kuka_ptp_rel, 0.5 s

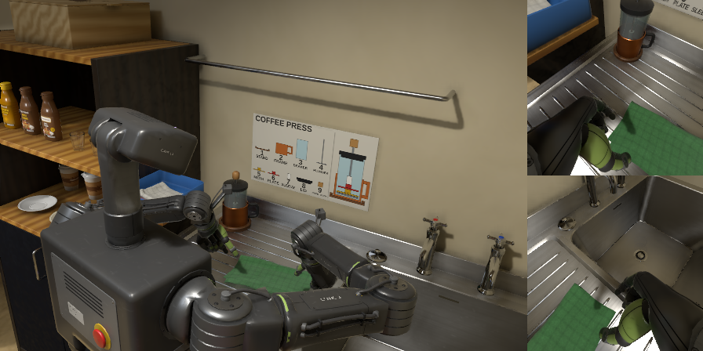R joints 83 33 -91 101 -121 77 -35, 540 -74 74, 18 58 -80, 47 -76 -45, 42, tips 15 7 125, 15 86 125, 7 43 75, -10 40 66, -21 39 59. L joints 51 46 -55 123 42 -99 142, 477 176 84, 33 -52 -79, -35 -84 41, 43, tips 15 -7 124, 15 -86 125, 7 -44 74, -10 -40 66, -21 -39 60. Torso joints 463. Base. Camera -360 -609 832, 72 57 -40, 64 -77 4

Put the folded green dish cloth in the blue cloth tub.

R: PTP_REL {A1 0.50, A2 -1.20, A3 -1.07, A4 3.27, A5 -3.76, A6 3.33, A7 5.35}
R: GRIP(42.3)
L: PTP_REL {A1 4.84, A2 -1.87, A3 -4.25, A4 -2.15, A5 -2.28, A6 -0.39, A7 -13.17}
L: GRIP(42.8)
